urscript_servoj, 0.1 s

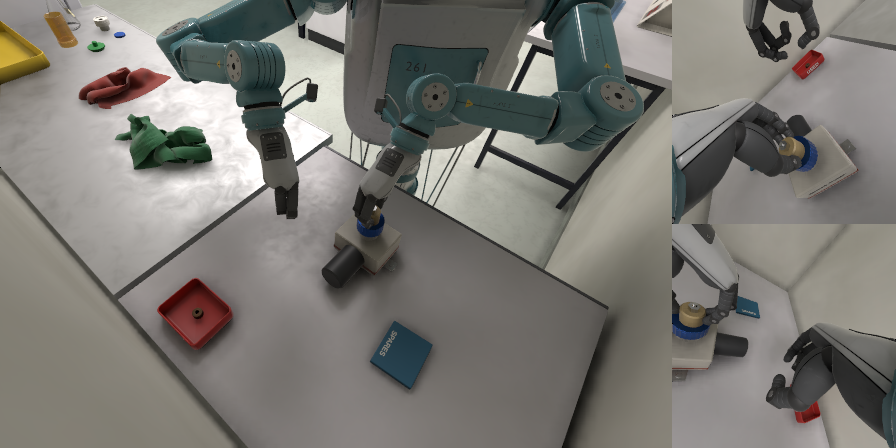R joints 44 66 -30 126 59 -76 31, 471 -289 171, 0 0 -100, 96 27 0, 14, tips 17 27 106, 17 67 108, 7 43 75. L joints 82 1 -86 97 42 -78 62, 442 -134 129, 0 0 -100, -82 57 0, 27, tips 15 -25 125, 24 -67 126, 6 -67 125. Torso joints 286. Base. Camera 855 -209 622, -61 1 -79, -2 100 3
servoj([0.7698, 1.1443, -0.5306, 2.1948, 1.0280, -1.3217, 0.5481]) # right
rq_move(219) # right
set_thumb([0.017, 0.027, 0.106]) # right
set_index([0.017, 0.067, 0.108]) # right
set_middle([0.007, 0.043, 0.075]) # right
servoj([1.4344, 0.0140, -1.4934, 1.6968, 0.7410, -1.3578, 1.0828]) # left
rq_move(184) # left
set_thumb([0.015, -0.025, 0.125]) # left
set_index([0.024, -0.067, 0.126]) # left
set_middle([0.006, -0.067, 0.125]) # left
set_torso([0.286])
set_base([0.000, 0.000, 0.0000])

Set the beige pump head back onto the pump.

set_thumb([0.017, 0.026, 0.106]) # right
set_index([0.017, 0.068, 0.108]) # right
servoj([1.4313, 0.0108, -1.4963, 1.6916, 0.7369, -1.3547, 1.0829]) # left
rq_move(176) # left
set_thumb([0.015, -0.023, 0.125]) # left
set_index([0.024, -0.069, 0.126]) # left
set_middle([0.006, -0.069, 0.125]) # left
set_base([0.000, 0.000, 0.0006])
